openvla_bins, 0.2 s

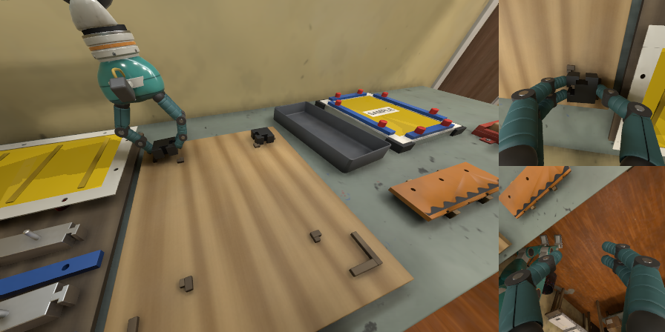R 468 2 69, 0 75 66, 98 13 -14, 59, tips 0 -39 146, 12 38 147, -12 38 147. L -176 -47 339, 12 77 63, -94 29 -18, 38, tips 0 28 145, 12 -28 146, -12 -28 146. Base. Head 12 41. Camera 247, 0 -75 -66

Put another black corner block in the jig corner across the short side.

128 128 128 128 128 128 122 128 128 128 128 128 128 128 128 128 128 132 130 130 128 128 47 128 128 128 128 128 128 128 128 128 128 128 128 128 128
